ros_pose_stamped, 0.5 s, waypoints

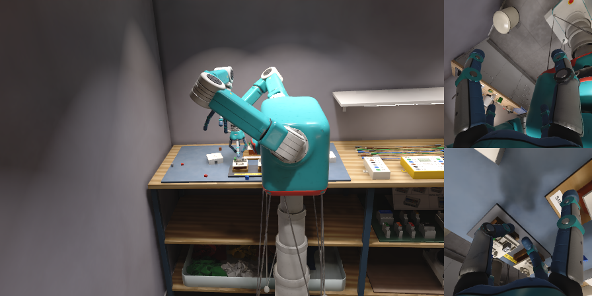R 263 -472 106, -5 1 -100, -100 -5 5, 22, tips 0 -17 122, 86 0 117, 0 18 123, -87 0 116. L 271 60 426, 1 50 -87, -1 -87 -50, 126, tips 0 73 123, 73 0 123, 0 -73 123, -73 0 123. Base. Camera 98 1368 864, 13 -92 -37, -99 -11 -7
right_pose: {position: {x: 0.2631, y: -0.4715, z: 0.1056}, orientation: {x: 0.726, y: -0.688, z: -0.023, w: 0.016}}
right_gripper: {position: 0.0218}
right_thumb: {thumb_x: 0.0000, thumb_y: -0.0171, thumb_z: 0.1220}
right_index: {index_x: 0.0860, index_y: 0.0000, index_z: 0.1167}
right_middle: {middle_x: 0.0000, middle_y: 0.0181, middle_z: 0.1226}
right_ring: {ring_x: -0.0867, ring_y: 0.0000, ring_z: 0.1163}
left_pose: {position: {x: 0.2709, y: 0.0600, z: 0.4258}, orientation: {x: -0.967, y: 0.005, z: -0.003, w: 0.256}}
left_gripper: {position: 0.1261}
left_thumb: {thumb_x: 0.0000, thumb_y: 0.0727, thumb_z: 0.1231}
left_index: {index_x: 0.0728, index_y: 0.0000, index_z: 0.1231}
left_middle: {middle_x: 0.0000, middle_y: -0.0728, middle_z: 0.1231}
left_ring: {ring_x: -0.0728, ring_y: 0.0000, ring_z: 0.1231}
base: {forward: 0.0000, left: 0.0000, turn_left: 0.000}

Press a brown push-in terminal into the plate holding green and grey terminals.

right_pose: {position: {x: 0.3398, y: -0.6480, z: 0.1016}, orientation: {x: 0.785, y: -0.620, z: -0.008, w: 0.003}}
right_gripper: {position: 0.0262}
right_thumb: {thumb_x: 0.0000, thumb_y: -0.0201, thumb_z: 0.1229}
right_index: {index_x: 0.0961, index_y: 0.0000, index_z: 0.1083}
right_middle: {middle_x: 0.0000, middle_y: 0.0194, middle_z: 0.1227}
right_ring: {ring_x: -0.0948, ring_y: 0.0000, ring_z: 0.1094}
left_pose: {position: {x: 0.2712, y: 0.0600, z: 0.4256}, orientation: {x: -0.967, y: 0.005, z: -0.003, w: 0.257}}
base: {forward: 0.0001, left: 0.0000, turn_left: 0.000}
